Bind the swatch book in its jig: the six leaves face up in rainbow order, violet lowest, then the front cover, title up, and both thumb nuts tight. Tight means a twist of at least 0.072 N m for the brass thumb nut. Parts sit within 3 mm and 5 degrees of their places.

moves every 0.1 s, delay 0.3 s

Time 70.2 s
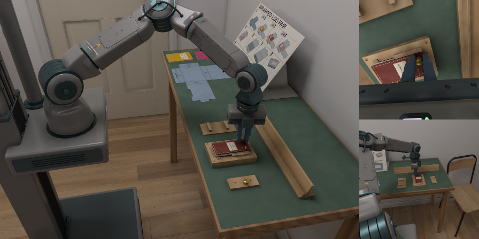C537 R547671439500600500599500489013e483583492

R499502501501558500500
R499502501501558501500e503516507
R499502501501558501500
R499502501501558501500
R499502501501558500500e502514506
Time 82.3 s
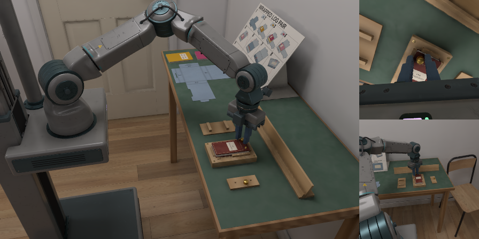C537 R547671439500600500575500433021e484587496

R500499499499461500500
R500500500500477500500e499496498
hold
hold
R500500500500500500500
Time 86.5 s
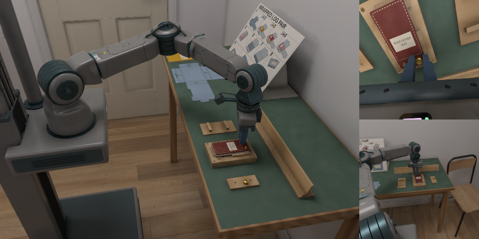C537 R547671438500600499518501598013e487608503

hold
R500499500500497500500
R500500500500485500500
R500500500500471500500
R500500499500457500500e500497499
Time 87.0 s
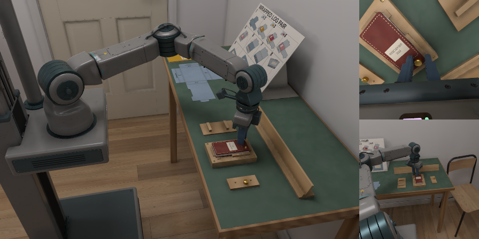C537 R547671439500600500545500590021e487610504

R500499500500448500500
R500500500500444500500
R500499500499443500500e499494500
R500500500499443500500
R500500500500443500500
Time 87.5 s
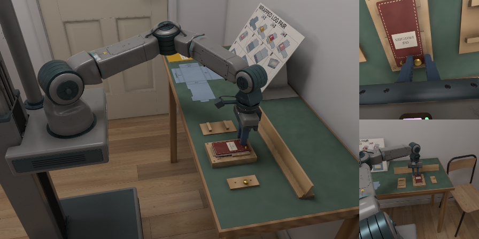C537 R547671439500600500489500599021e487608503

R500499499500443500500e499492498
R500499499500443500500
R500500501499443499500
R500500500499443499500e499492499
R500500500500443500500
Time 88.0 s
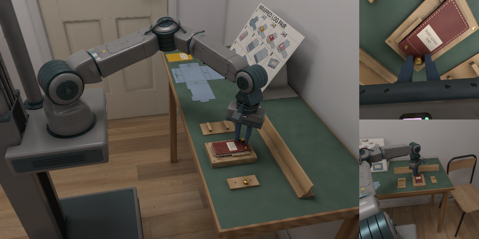C537 R547671439500600500410500543021e486604502

R501499500500443500500
R500499499499443500500e499491497
R499499500499443500500
R500500500499443500500
R500500500500443500500e499489495
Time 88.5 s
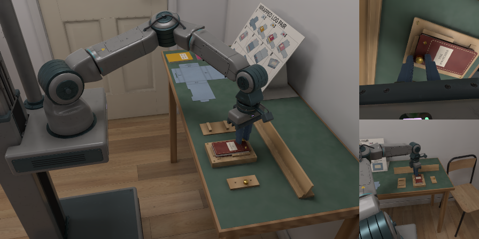C537 R547671439500600500422500437021e486599501

R500500500500443500500
R500500500500443500500
R500499499500443500500e498489495
R500499499500443500500
R501499500499443499500
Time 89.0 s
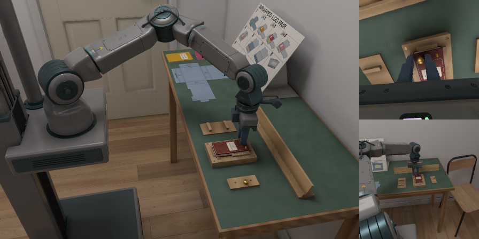C537 R547671439500600500513500401021e485594499

R500499500500443499500
R500499500500443500500e497487493
R500500500499445500500
R500500500499451500500
R500499500500461500500
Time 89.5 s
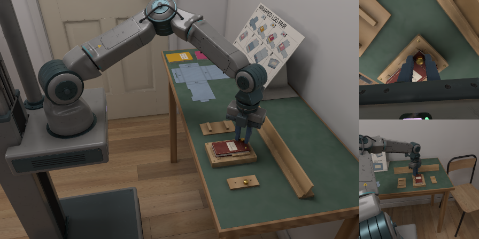C537 R547671439500600500591500459021e484586495

R500499499500477500500
hold
hold
R500500500500500500500
hold
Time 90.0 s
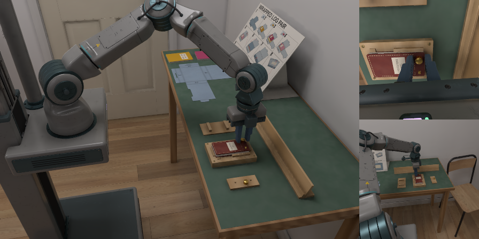C537 R547671439500600500597500524021e483581491

hold
R500500500500500500479
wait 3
R500500500500503500500
R500500500500515500500
R500501500500529500500e502510508
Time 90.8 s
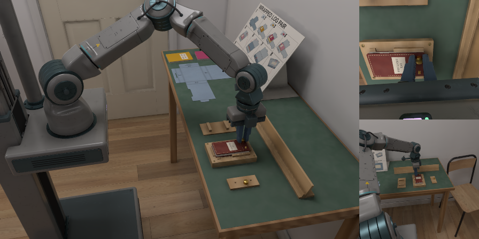C537 R547671439500600500597500525013e483581491

R500501501500543500500
R500501501501552500500
R499502501501556500500e502515509
R499502501501557500500
R499502501501557501500
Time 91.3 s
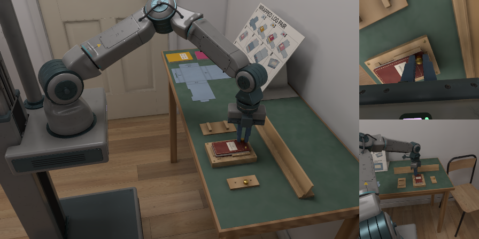C537 R547671439500600499598500478013e484584494

R499502501501557501500e503515507
R499502501501557501500
R498502501500557500500
R498502501501557500500e501514507
R498502502501557501500
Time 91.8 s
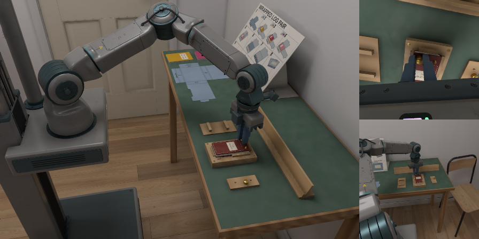C537 R547671439500600500542500409013e485591497

R498502502501557501500
R499502502501557501500e502514505
R499502502501557501500
R499502502501556501500
R499502502501557501500
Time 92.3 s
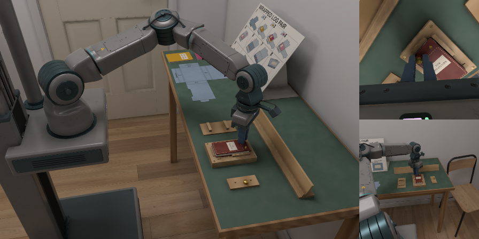C537 R547671439501600500436500423013e485597500

R499503502501557500500e501510503
R499503502501557500500
R499503501501557501500e501512503
R499502501501558501500
R498502500501558501500
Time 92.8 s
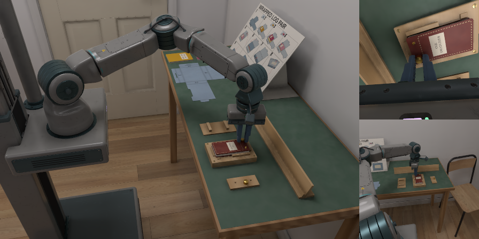C537 R547671439501600500401501513013e486602502

R497502500501557501500e501508501
R497502501501557501500
R497502502501558501500e501510502
R498502502501556501500
R498502502501549501500
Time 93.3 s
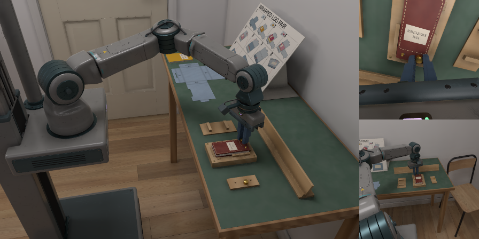C537 R548671439501600500459501591014e487606503

R499502502501540500510
R500502502501524500507
hold
hold
R500500499500498500500
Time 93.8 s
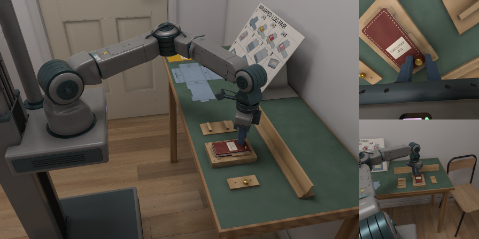C537 R547671439500600500542500591022e487609504

R500500500500484500500e500501500
R500500500500467500500
R500499500500454500500e500497499
R500499499500448500500
R500499499500445500500
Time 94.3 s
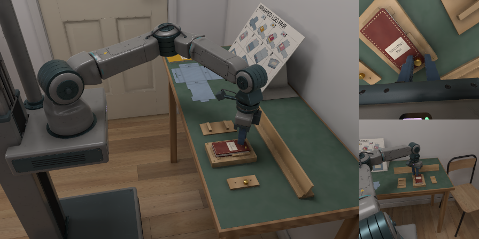C537 R547671439500600500531500595020e487610503

R500499500500445500500e499493499
R500499500500445500500
R500499500499444500500e499494500
R500499499499444499500
R500500500500445500500e499494499
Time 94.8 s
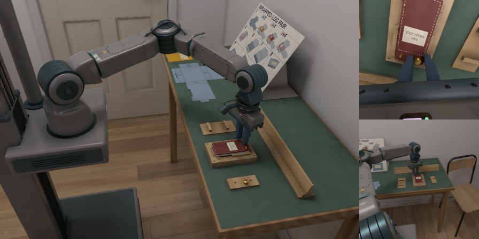C537 R547671439500600500450500586020e487606503

R500500500500445500500
R500499500500444500500
R499499500499444499500e498490499
R500499500499445499500
R500499500499445500500
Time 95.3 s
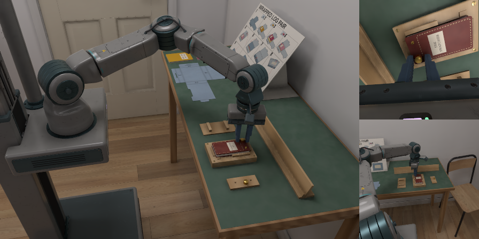C537 R547671439500600500400500495020e486603502

R500499500500445500500e500492496
R500499499500450500500
R500499500500457500500
R500495500500470500500
R500492500500481500500
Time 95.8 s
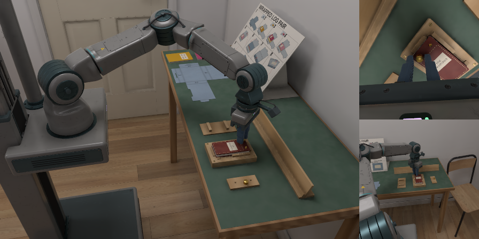C537 R547670439500600500441500419020e485597500

R500490498499485500500
R500489496500484500500
R499493488500483500500
R499499480500483500503
R499503473500482500500
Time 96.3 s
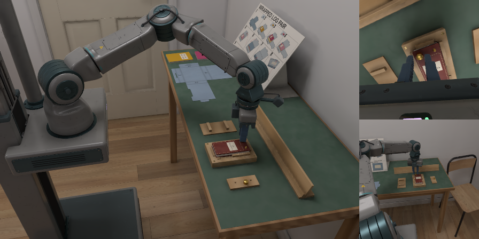C537 R547667439500600500492500400020e485593499

R499504472500482500500e509502482
R498505471500482500500
R498505472499482500500
R498505471500482500500
R499505471500482499503
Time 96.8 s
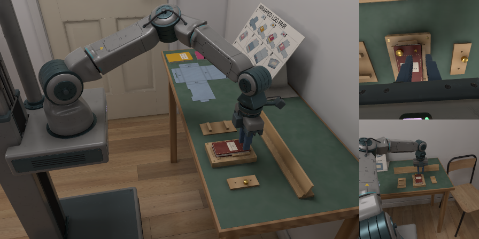C537 R547667429500600500521500402023e488591492

R499505471500482499500
R498504472499482500500
R498505472499483500500
R499505473500484500500
R499504478500487500500
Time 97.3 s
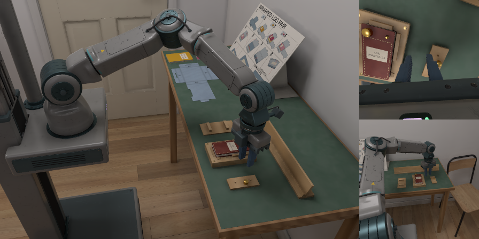C537 R546670413500600500554500416026e491591481

R499502485500491500500
R499501492500494500500
hold
R500500499
R500500500
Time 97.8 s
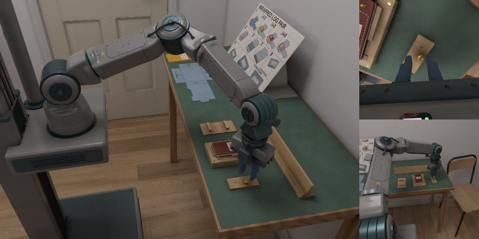C537 R545672402500600500572500431026e494591471

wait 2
R499505500e502506502
R499510499500500500497
R500515499
R500515499
R499512499
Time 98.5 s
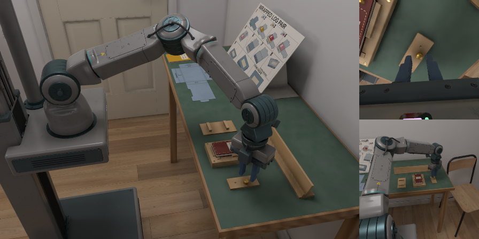C537 R545673401500600500573500432026e494592470

R500507500
R500503500
R500502500500500500476
hold
hold
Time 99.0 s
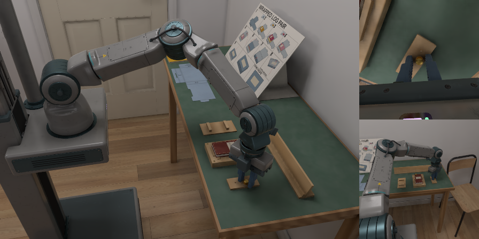C537 R545679401500600500573500432023e496595470

hold
R501501500
R501496500500497499500
R501488500500493499500
R500478501500487500500
R500472503499483500500
R501475509499481500500
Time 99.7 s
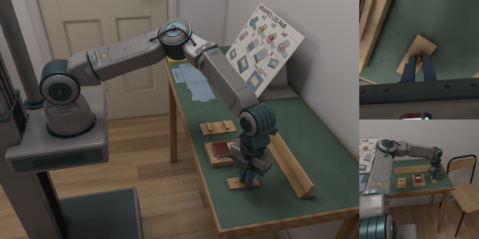C537 R544679401499600500573501432013e495595470

R501481515500481501500
R503489521500481501500
R503494524500481500500
R503497527500481500500e493494517
R503498527500481500500e494496517
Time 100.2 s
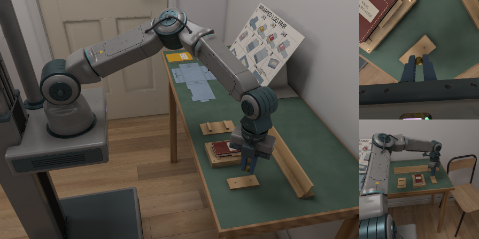C537 R545667404500600500590500457013e492587472

R504498528500481500500
R504498528500481500500
R503498528500481500500
R503499527500481500500
R503499523500485500500
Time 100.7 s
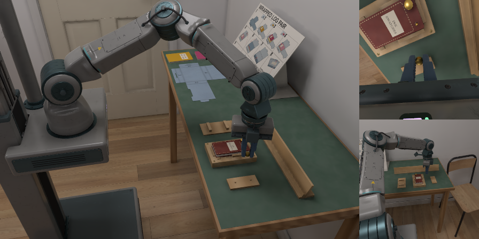C537 R547665416500600500599500486013e488583480

R503499517500489500500
R502500510500493500500
R500500505500496500500
hold
hold
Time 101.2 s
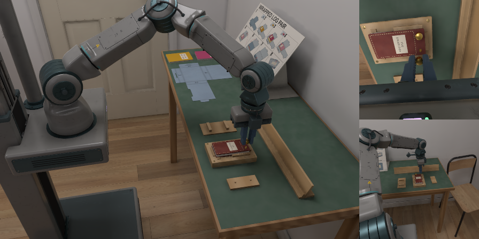C537 R548665430500600500598500519013e485580486

hold
R501506500
R501512500
R501514500
R500512500
R500509500
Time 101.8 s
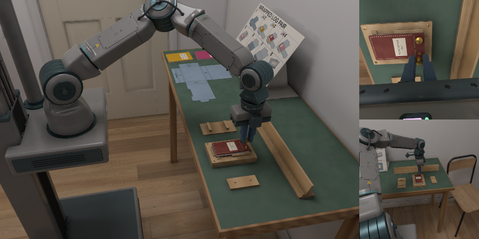C537 R549665431500600500597500522013e485580486

R500507500500502500500
R500504500500515500500
R500501501500530500500e503511507
R500501501501543500500
R500501501501552500500
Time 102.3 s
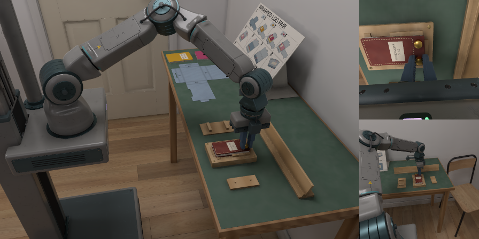C537 R549671431500600500598500521013e486583486

R500501501501556500500e503515509
R500501501500557500500
R500501501501558500500
R500501501501558500500
R499501501501557500500e502514507
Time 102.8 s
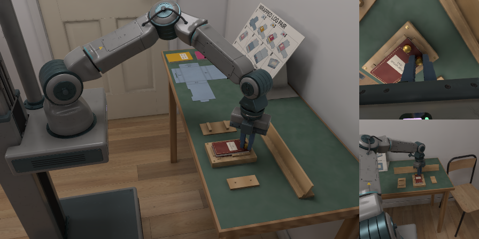C537 R549671431500600500586500448013e487588490

R499501501501557500500
R499502501501558501500
R499502501501558501500
R499502501501557501500e502514505
R499502502501557500500
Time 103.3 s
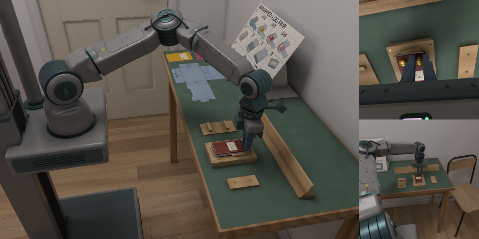C537 R549671431501600500501500400013e488595493

R499502502501557500500
R499502502501558500500
R499502502501558501500e502512503
R499502502501557501500
R499502502501557500500
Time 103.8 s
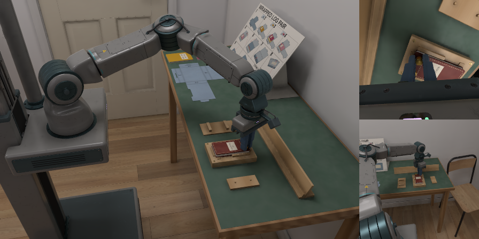C537 R549671431501600500415500447013e489600495

R499502502501557500500e501511503
R499502502501557501500
R499502502501557501500
R499502502501558500500
R499502503501558500500e500508503
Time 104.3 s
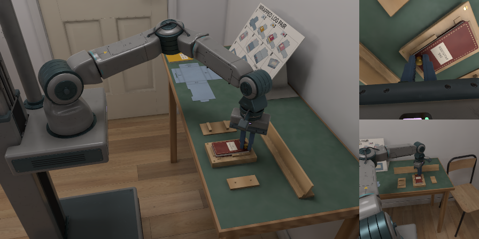C537 R549671431501600500411501545013e490605496

R499502503501558500500
R499501503501556501500
R499501502501549501500e501507500
R499501502501540500510
R499501502501524500508
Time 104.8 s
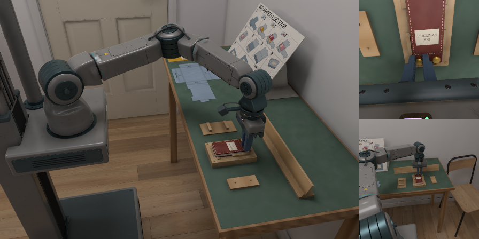C537 R549671431501600499492501600013e490608497

hold
hold
R500500500500497500500
R500500500500485500500
R500500500500471500500
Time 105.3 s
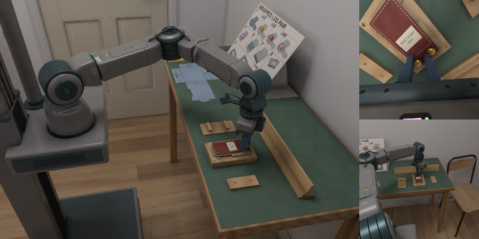C537 R549671431500600500547500588021e490610498

R500499500500457500500e500496499
R498499500500448500500
R496499500500443501500e499496500
R498499499499442500500e499495500
R501501499499442500500
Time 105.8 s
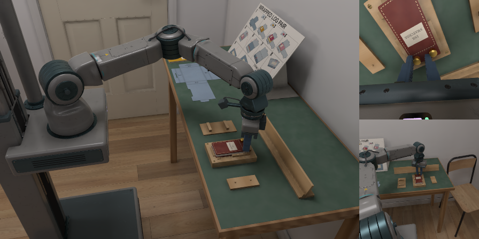C537 R549671431501600500521500598021e490609497

R500500500500442500500
R500498500500443500500e499494499
R500499500499443500500
R500499500499443500500
R500499500500443500500
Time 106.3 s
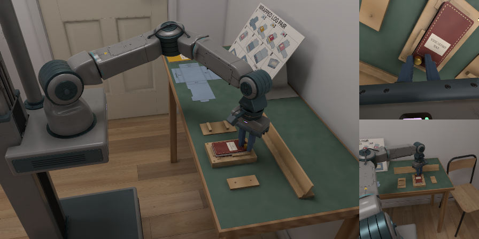C537 R549671431500600500422500562021e490605496

R500499500500443500500e499492498
R501500500500443500500
R500500500499443500500
R500499499499443499500
R500499500500443499500e497489498
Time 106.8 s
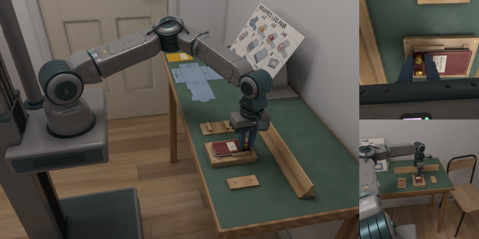C537 R549671431500600500406500466021e489601495

R500499500500443500500
R500500500499443500500
R500499499499443500500e498490496
R500499500500443500500
R501499500500443500500
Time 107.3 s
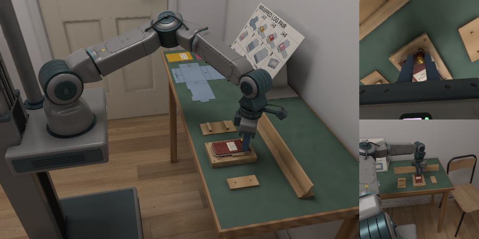C537 R549671431500600500480500402021e488596494

R500499500500443500500e498488494
R500499500499443500500
R500500500499443500500
R500499499499445500500
R500499499500452500500e498489492
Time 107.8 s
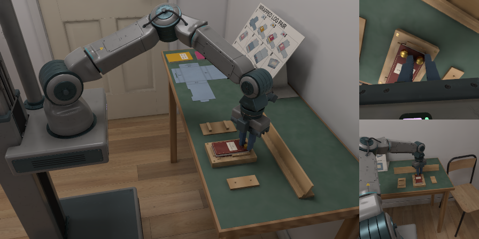C537 R549671431500600500565500424021e487590491

R500499500500461500500
R500500500500477500500
R500499500500491500500
hold
R500500500
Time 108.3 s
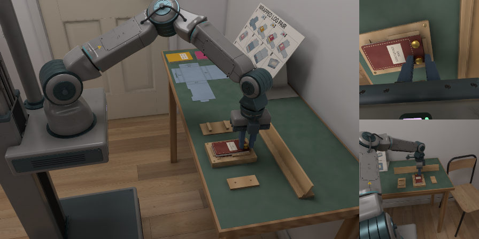C537 R549670431500600500600500508021e486583487

R500500500500500500479
hold
hold
hold
R500500500500503500500
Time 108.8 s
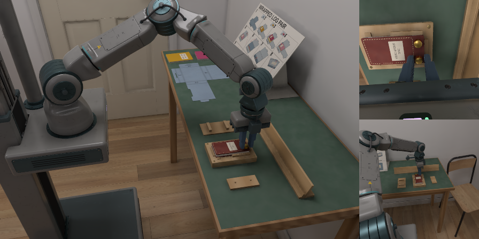C537 R549670431500600500597500522013e486583486

R500500500500515500500
R499501500500530500500
R499501500500543500500e502513510
R500501500501552500500
R500502501501556500500
R500502501501557500500
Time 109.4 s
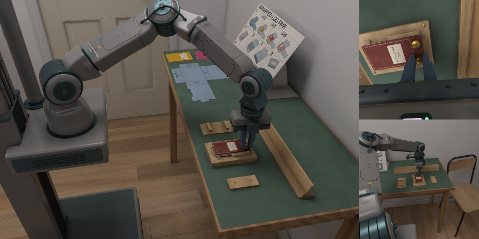C537 R549670431500600500600500508013e486584487

R499502501501557500500e503515508
R499502501501557500500
R499502501501557501500
R499502501501557501500
R499502501501557501500e502515506
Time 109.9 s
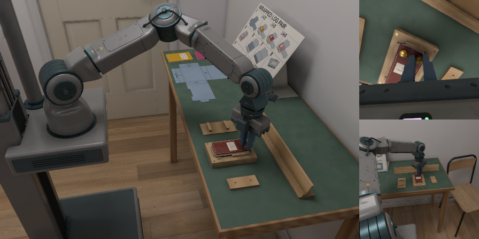C537 R549670431500600500557500418013e488591491

R499502502501557500500
R499502502501557500500
R499503502501557501500
R499503502501557501500e502513504
R499503502501557501500
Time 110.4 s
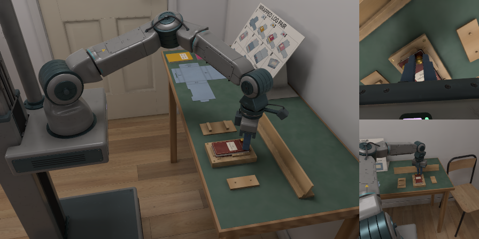C537 R549670431501600500460500408013e489597494

R499503502501557500500
R499503503501557500500e501510503
R499503503501557500500
R499503503501556501500
R500503503501556501500e502510501
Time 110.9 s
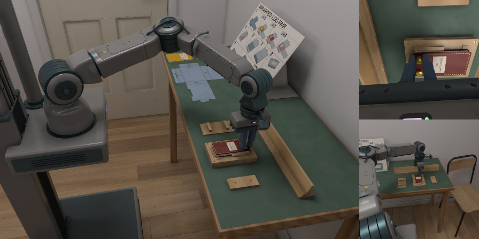C537 R549670430500600499401500486013e489602495

R500503503502557500500
R500503503501557500500
R500503503501557500500e501508501
R500503502501557500500
R500503502501556500500e501509501
